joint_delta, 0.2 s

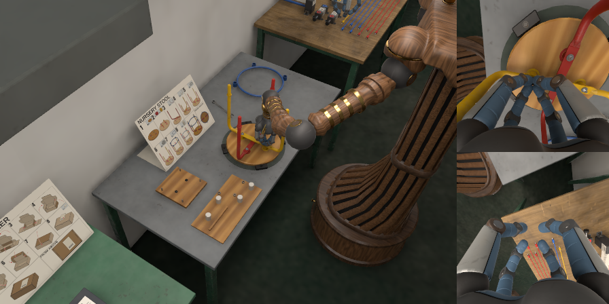R joints 83 87 -83 117 90 -98 98, 539 -486 388, 0 0 -100, 43 -90 0, 40, tips 0 -30 179, 30 0 179, 0 30 179, -29 0 178. L joints 68 78 -119 113 67 -69 -70, 542 347 76, 0 0 -100, 53 85 -1, 7, tips 0 13 179, 13 0 179, 0 -13 180, -13 0 179. Torso joints 378. Base. Camera -42 1617 1579, 35 -55 -75, -84 -54 1

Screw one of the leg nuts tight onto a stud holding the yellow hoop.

R500500500500500500500501i500500500m500500500r500500500 L518466524500481463728498t500499499i499500500m500501499r500500500 B500500500
